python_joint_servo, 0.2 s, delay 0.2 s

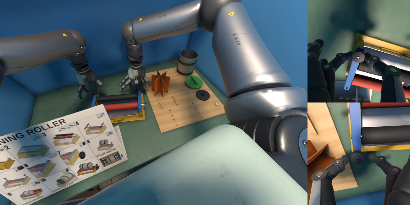R joints 111 26 -121 89 -67 21 80, 587 -165 920, -1 4 -100, 30 95 4, 40, tips 0 -30 145, 23 103 129, 0 28 147, -23 103 129. L joints 107 -3 -132 54 -67 36 -131, 672 77 918, 1 6 -100, -14 -99 -6, 19, tips 0 19 143, 23 -77 145, 0 -18 146, -23 -78 145. Torso joints 697. Base. Head -27 54. Camera 122 -34 1414, 53 -27 -81, -45 -89 0
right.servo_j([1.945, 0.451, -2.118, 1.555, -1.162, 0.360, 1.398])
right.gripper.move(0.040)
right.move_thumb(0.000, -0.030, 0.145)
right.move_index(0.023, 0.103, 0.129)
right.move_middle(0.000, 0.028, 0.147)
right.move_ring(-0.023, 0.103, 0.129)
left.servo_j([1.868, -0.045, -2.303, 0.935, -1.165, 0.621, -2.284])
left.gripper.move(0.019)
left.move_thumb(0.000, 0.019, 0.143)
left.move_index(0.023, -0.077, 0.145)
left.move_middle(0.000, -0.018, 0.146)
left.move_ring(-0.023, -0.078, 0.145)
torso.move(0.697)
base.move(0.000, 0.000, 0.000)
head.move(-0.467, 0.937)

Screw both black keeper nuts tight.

right.servo_j([1.945, 0.451, -2.118, 1.555, -1.162, 0.359, 1.400])
right.gripper.move(0.026)
right.move_thumb(0.000, -0.024, 0.145)
right.move_index(0.023, 0.102, 0.129)
right.move_middle(0.000, 0.019, 0.147)
left.servo_j([1.870, -0.042, -2.302, 0.940, -1.162, 0.620, -2.290])
left.gripper.move(0.004)
left.move_thumb(0.000, -0.018, 0.121)
left.move_middle(0.000, 0.035, 0.102)
